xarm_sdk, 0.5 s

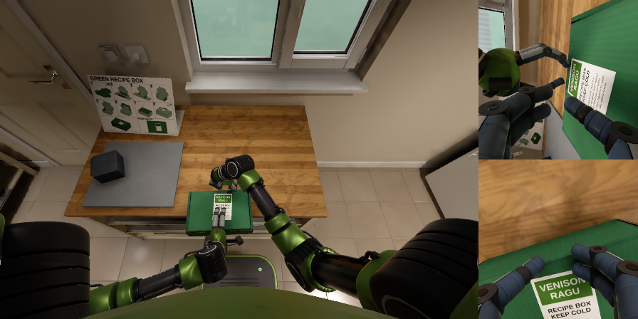R 437 64 921, 0 -1 -100, -18 -98 1, 29, tips 0 -24 145, 12 23 147, -12 22 146. L 310 69 981, 91 -3 -41, -41 1 -91, 12, tips 0 15 145, 12 -14 146, -12 -15 147. Base. Head 0 60. Camera 98 0 1756, 50 0 -87, 0 -100 0
right.set_servo_cartesian([436.8, 64.2, 921.2, 179.6, -0.3, -10.2])
right.set_gripper_position(196)
right.move_thumb(0.0, -23.8, 145.2)
right.move_index(11.5, 22.6, 146.7)
right.move_middle(-11.5, 22.3, 145.9)
left.set_servo_cartesian([310.2, 68.7, 981.1, -114.0, -0.1, -91.6])
left.set_gripper_position(84)
left.move_thumb(0.0, 15.1, 145.2)
left.move_index(11.5, -14.3, 146.4)
left.move_middle(-11.5, -14.6, 146.8)
base.move(0.0, 0.0, 0.0)
head.move(-0.1, 59.9)

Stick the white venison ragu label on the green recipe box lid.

right.set_servo_cartesian([439.4, 63.1, 915.6, 180.1, 0.1, -32.8])
right.set_gripper_position(216)
right.move_thumb(0.0, -24.0, 145.8)
right.move_index(11.5, 22.4, 147.2)
right.move_middle(-11.5, 28.0, 149.3)
left.set_servo_cartesian([310.6, 68.8, 980.9, -114.0, -0.1, -91.6])
left.set_gripper_position(87)
left.move_thumb(0.0, 15.5, 145.3)
left.move_index(11.5, -14.8, 146.0)
left.move_middle(-11.5, -14.5, 146.8)
head.move(-0.2, 59.9)
